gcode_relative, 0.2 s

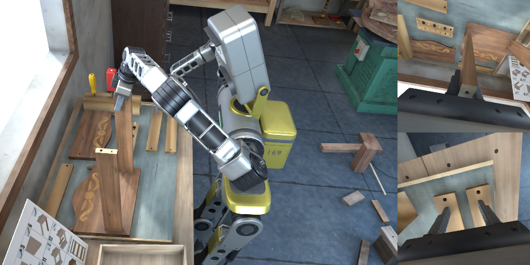R 295 -505 37, 0 0 -100, -100 2 0, 65. L 456 -111 374, 28 -1 -96, 3 100 0, 18. Base. Camera 282 883 1166, -9 -74 -67, -99 2 11

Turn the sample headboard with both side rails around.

T1 G91 G1 X-0.1 Y-6.5 Z0.0
T2 G91 G1 X0.0 Y0.0 Z0.0 A0.0 B0.0 C0.0 S0.3
